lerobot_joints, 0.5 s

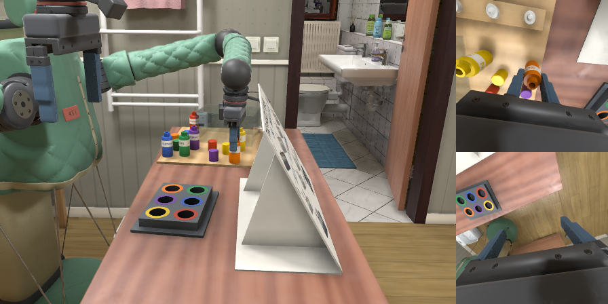R joints 11 114 6 99 116 -102 11, 557 -678 319, 0 0 -100, 0 -100 0, 110. L joints 105 24 -98 106 103 -85 81, 684 -62 63, 0 0 -100, 0 -100 0, 33. Torso joints 467. Camera 882 -1206 453, -18 93 -34, 98 19 1
{"right_j1.pos": 10.7, "right_j2.pos": 113.6, "right_j3.pos": 6.4, "right_j4.pos": 99.4, "right_j5.pos": 116.2, "right_j6.pos": -102.2, "right_j7.pos": 11.4, "right_grip.pos": 100, "left_j1.pos": 104.9, "left_j2.pos": 23.9, "left_j3.pos": -97.6, "left_j4.pos": 106.4, "left_j5.pos": 102.5, "left_j6.pos": -84.8, "left_j7.pos": 81.2, "left_grip.pos": 30, "t1.pos": 467.4}

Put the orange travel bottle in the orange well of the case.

{"right_j1.pos": 10.7, "right_j2.pos": 113.4, "right_j3.pos": 6.2, "right_j4.pos": 99.0, "right_j5.pos": 115.9, "right_j6.pos": -102.2, "right_j7.pos": 10.9, "right_grip.pos": 100, "left_j1.pos": 106.8, "left_j2.pos": 19.1, "left_j3.pos": -95.6, "left_j4.pos": 105.1, "left_j5.pos": 104.6, "left_j6.pos": -85.7, "left_j7.pos": 84.8, "left_grip.pos": 26, "t1.pos": 468.1}
